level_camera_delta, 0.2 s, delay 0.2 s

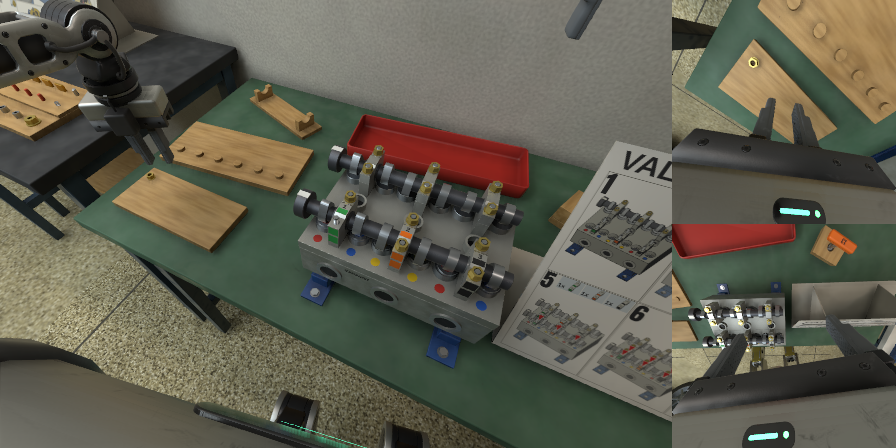R 279 110 296, 0 100 0, 97 0 -25, 110. L -328 372 432, 0 100 0, 99 0 10, 25. Base. Head 14 53. Camera 469, 0 80 60, 100 0 0

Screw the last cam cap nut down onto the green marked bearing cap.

R500500500 L443522526500472501500
